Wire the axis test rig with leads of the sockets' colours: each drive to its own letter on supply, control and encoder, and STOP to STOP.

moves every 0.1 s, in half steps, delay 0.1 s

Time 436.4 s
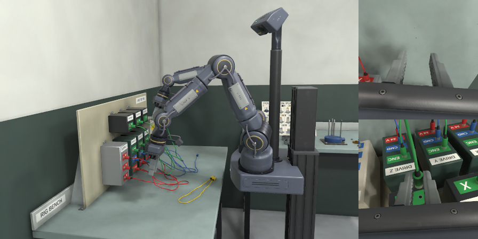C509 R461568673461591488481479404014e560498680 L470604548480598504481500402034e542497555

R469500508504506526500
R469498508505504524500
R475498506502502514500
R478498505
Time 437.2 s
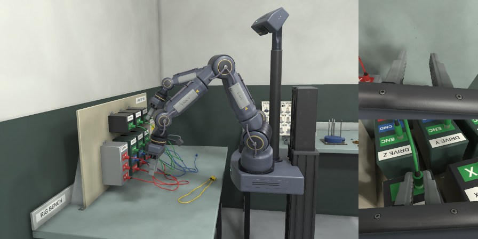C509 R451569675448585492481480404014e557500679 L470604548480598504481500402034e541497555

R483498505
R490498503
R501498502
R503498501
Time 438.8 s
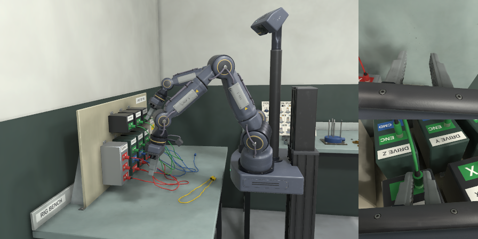C509 R451569675447584492481479404014e559499679 L470604548480598504481500402034e542497555

hold
hold
hold
hold
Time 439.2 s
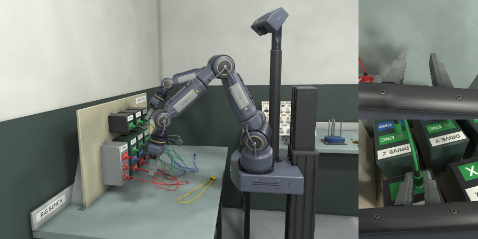C509 R451569675447584492481479404014e559499679 L470604548480598504481500402034e542497555

hold
hold
hold
hold
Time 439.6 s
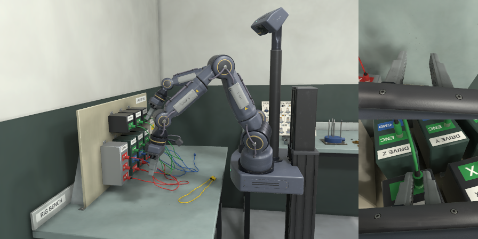C509 R451569675447584492481479404014e559499679 L470604548480598504481500402034e542497555

hold
hold
hold
hold
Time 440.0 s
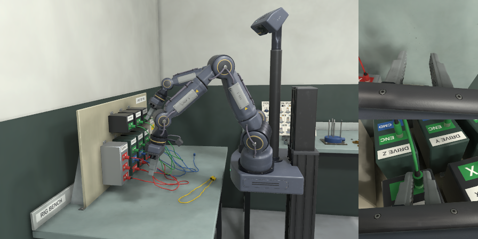C509 R451569675447584492481479404014e559499679 L470604548480598504481500402034e542497555

hold
hold
hold
hold
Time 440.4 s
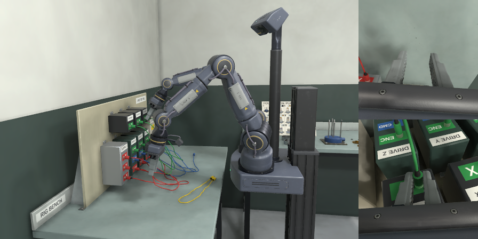C509 R451569675447584492481479404014e559499679 L470604548480598504481500402034e542497555

hold
hold
hold
hold
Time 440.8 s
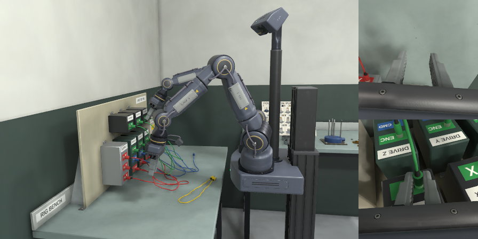C509 R451569675447584492481479404014e559499679 L470604548480598504481500402034e542497555

hold
hold
hold
hold
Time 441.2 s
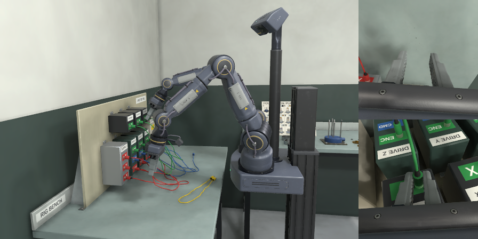C509 R451569675447584492481479404014e559499679 L470604548480598504481500402034e542497555

hold
hold
hold
hold
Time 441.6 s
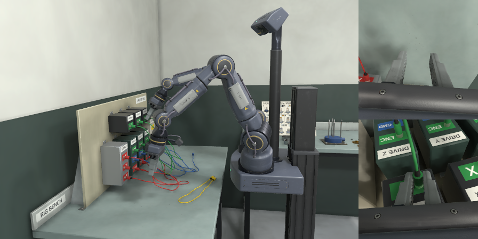C509 R451569675447584492481479404014e559499679 L470604548480598504481500402034e542497555

hold
hold
hold
hold
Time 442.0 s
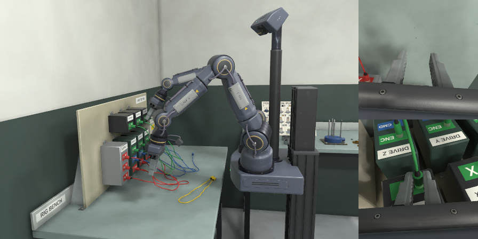C509 R451569675447584492481479404014e559499679 L470604548480598504481500402034e542497555

hold
hold
hold
hold
